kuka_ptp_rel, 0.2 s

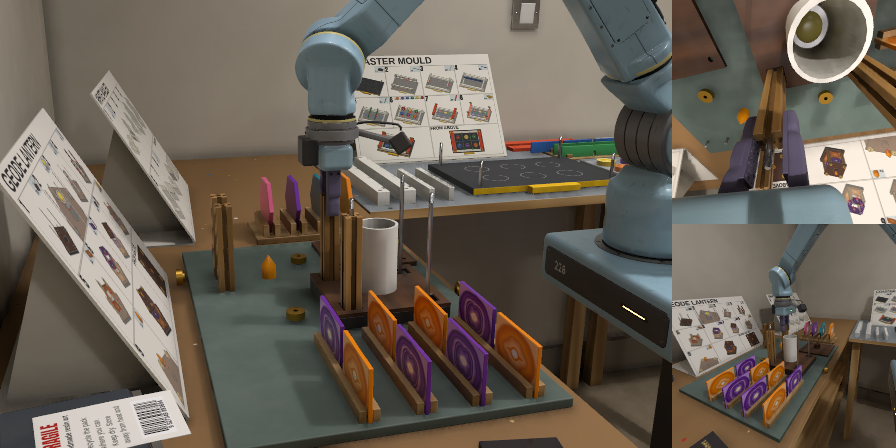R joints -8 33 -14 104 -2 51 -26, 560 -20 143, 0 0 -100, 0 100 0, 21. Torso joints 530. Base. Camera 806 905 406, -25 -92 -29, -97 26 0

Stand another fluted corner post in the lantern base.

PTP_REL {A1 0.03, A2 0.06, A3 0.03, A4 -0.01, A5 0.05, A6 -0.06, A7 -0.01}
GRIP(34.2)
